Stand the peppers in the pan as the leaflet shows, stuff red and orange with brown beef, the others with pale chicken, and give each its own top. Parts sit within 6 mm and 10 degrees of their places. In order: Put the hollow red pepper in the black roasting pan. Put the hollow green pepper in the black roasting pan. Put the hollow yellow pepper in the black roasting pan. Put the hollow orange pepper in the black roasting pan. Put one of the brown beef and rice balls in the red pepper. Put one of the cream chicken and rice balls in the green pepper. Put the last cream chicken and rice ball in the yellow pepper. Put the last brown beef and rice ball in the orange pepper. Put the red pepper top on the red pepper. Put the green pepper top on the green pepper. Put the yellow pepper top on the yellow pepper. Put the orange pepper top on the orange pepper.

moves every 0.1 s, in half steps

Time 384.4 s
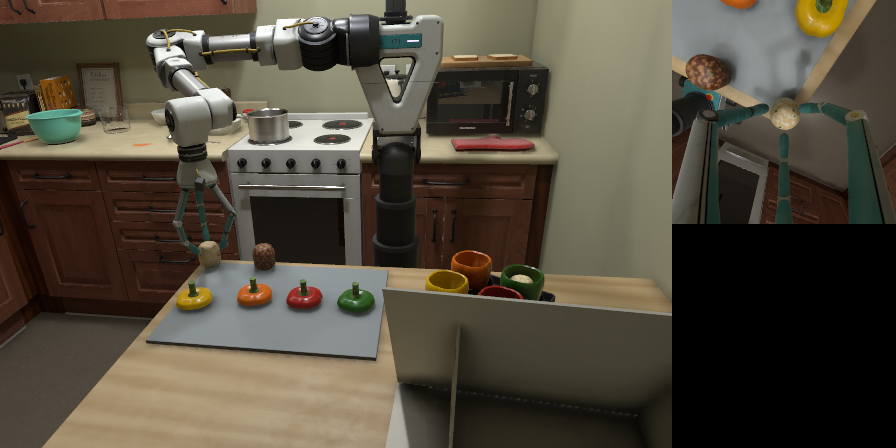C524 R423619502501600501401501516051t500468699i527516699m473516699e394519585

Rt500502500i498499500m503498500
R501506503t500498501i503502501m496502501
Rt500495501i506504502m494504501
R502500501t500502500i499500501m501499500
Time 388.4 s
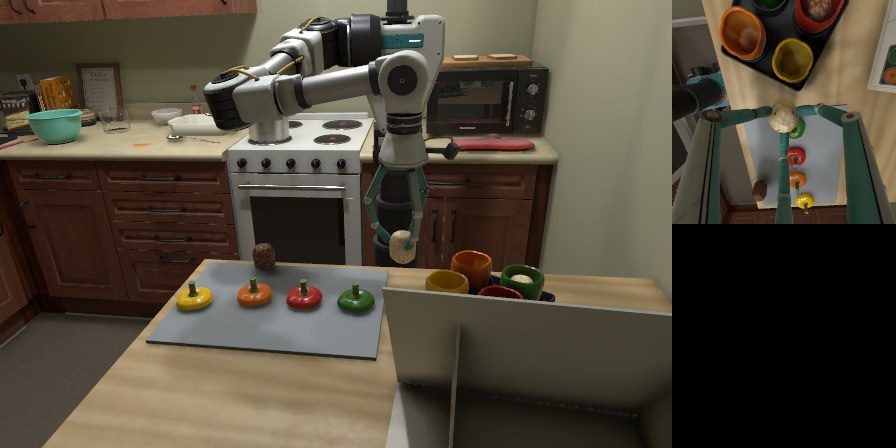C524 R531597455500600501432501427040t500474698i523514699m478513699e452538499

R611518453498480499500
R589516464498484499500
R566512474
R537506487
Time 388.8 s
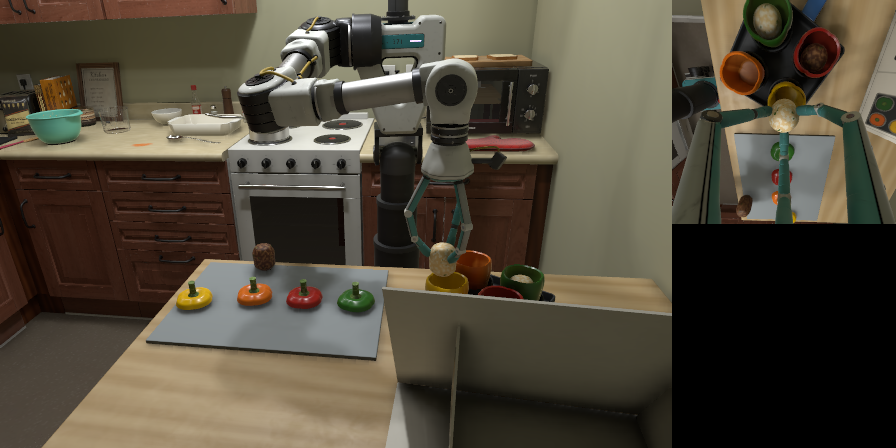C524 R547601448500600501439501420040t500474698i523514699m478513699e468539493

R517500496498498499500
hold
hold
R501498503
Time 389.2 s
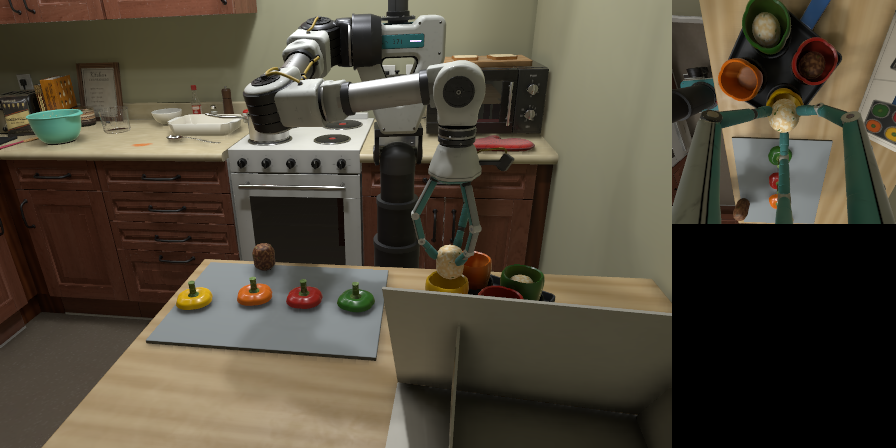C524 R549601447500600500440501420040t500474698i523514699m478513699e469539493

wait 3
R503498503
hold
hold
R501514503
R499530504
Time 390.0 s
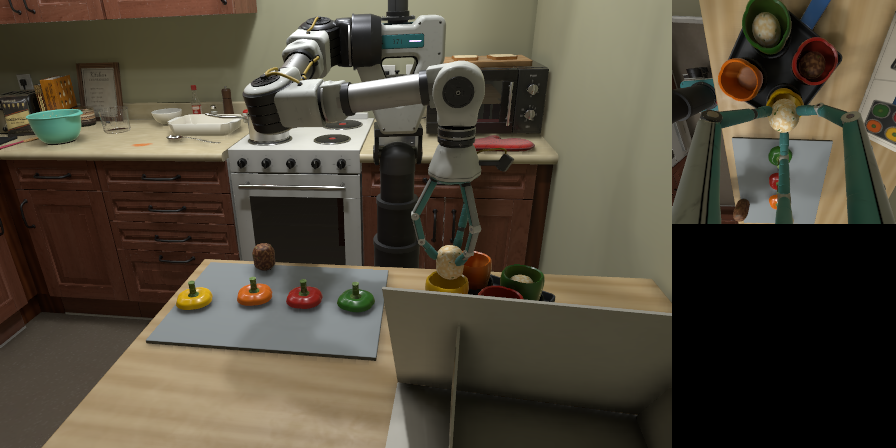C524 R549601447501600500440501420040t500474698i523514699m478513699e469539493

R497548503
R497552501
R499548502e498518506
R502536501t500514496i480487493m519488493
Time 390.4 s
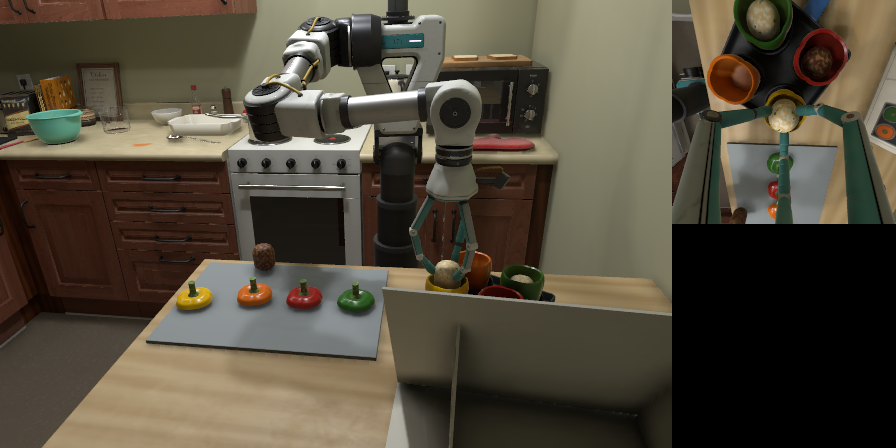C524 R548610447500600501440501420040t500474698i523514699m478513699e469543494

R503522503t500505499i493496498m507496498
R501510503t500499500i501500500m499500500
Ri501501500m499501500
hold
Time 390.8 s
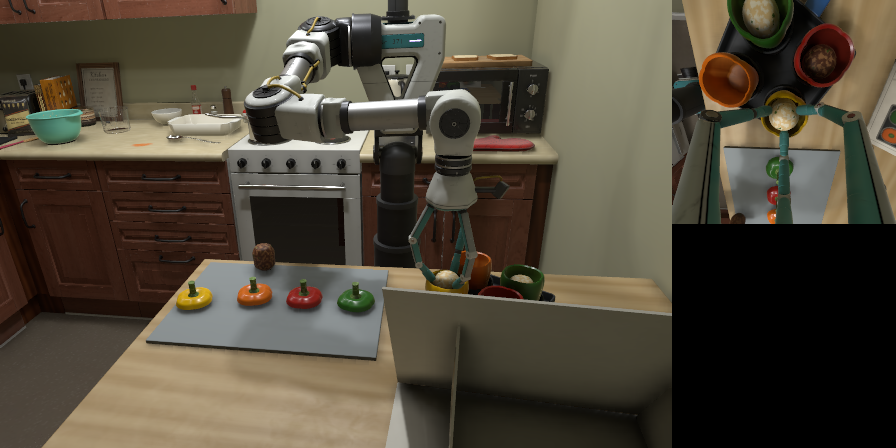C524 R548613447500600500440501420042t500473698i524514699m477514699e469544495

Rm498501500
Rt500499500i501500500
hold
hold
R500484504t500494501i505503501m493504501
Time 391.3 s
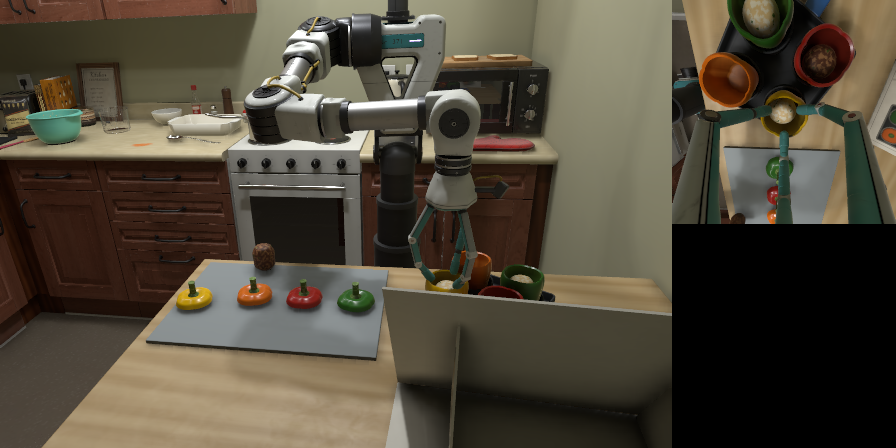C524 R548613447500600500440501420043t500472698i525514699m476514698e469544495

R493470508500502500500t500493501i506503501m491505501
R465460523500506500500t500493501m491505501
R431460537500512500500m497501501
R401468554500518500500m501499500
